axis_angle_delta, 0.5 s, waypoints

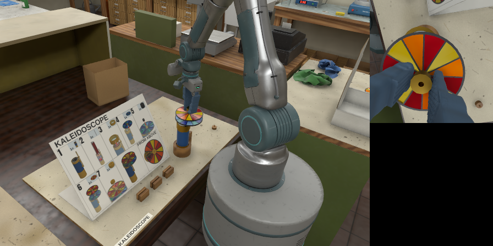R 445 -138 223, 0 1 -100, 95 -30 0, 25. Camera -224 640 849, 54 -62 -57, -73 -68 5

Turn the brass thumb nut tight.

position: -0.3 -0.5 0.0; rotation: 0.00 0.01 -1.00 31.8; gripper: 2.0
